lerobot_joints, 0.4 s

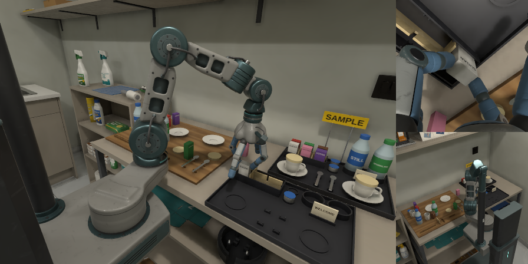R joints -17 62 7 113 0 60 -133, 455 -180 942, -1 1 -100, 2 100 1, 33, tips 0 -26 158, 107 0 151, 0 27 158, -107 0 151. Torso joints 549. Base. Camera -156 -414 1319, 74 55 -39, 60 -80 3
{"j1.pos": -17.5, "j2.pos": 61.7, "j3.pos": 6.9, "j4.pos": 113.3, "j5.pos": -0.1, "j6.pos": 60.4, "j7.pos": -133.3, "grip.pos": 21, "thumb_x.pos": 0.0, "thumb_y.pos": -25.7, "thumb_z.pos": 157.6, "index_x.pos": 106.6, "index_y.pos": 0.0, "index_z.pos": 150.8, "middle_x.pos": 0.0, "middle_y.pos": 26.7, "middle_z.pos": 157.8, "ring_x.pos": -106.5, "ring_y.pos": 0.0, "ring_z.pos": 150.8, "t1.pos": 548.6, "forward.pos": 0.0, "left.pos": 0.0, "turn_left.pos": 0.0}

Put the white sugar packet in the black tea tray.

{"j1.pos": -17.5, "j2.pos": 61.8, "j3.pos": 6.8, "j4.pos": 113.4, "j5.pos": -0.1, "j6.pos": 60.3, "j7.pos": -133.3, "grip.pos": 23, "thumb_x.pos": 0.0, "thumb_y.pos": -28.0, "thumb_z.pos": 157.6, "index_x.pos": 106.6, "index_y.pos": 0.0, "index_z.pos": 150.9, "middle_x.pos": 0.0, "middle_y.pos": 28.8, "middle_z.pos": 157.7, "ring_x.pos": -106.1, "ring_y.pos": 0.0, "ring_z.pos": 151.0, "t1.pos": 548.6, "forward.pos": 0.0, "left.pos": 0.0, "turn_left.pos": 0.0}
